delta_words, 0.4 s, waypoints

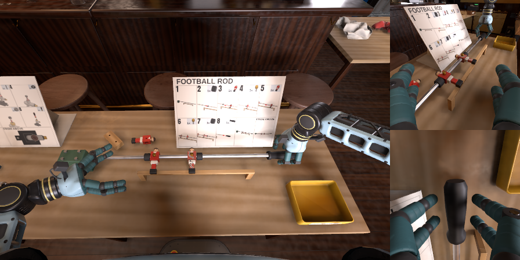R 333 609 321, -1 100 0, 1 0 -100, 47, tips 19 -32 131, 19 32 131, -19 32 131, -19 -32 131. L -240 498 218, 83 27 49, 51 0 -86, 112, tips 19 66 131, 19 -66 131, -19 -66 131, -19 66 131. Base. Head 0 54. Camera 691, 0 81 58, 100 0 0

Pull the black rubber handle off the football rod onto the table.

R right 0 tipaway 0 open 3t500499500i500502500m500502500r500499500 L right 0t500500500r500500500 B500500500 E500499
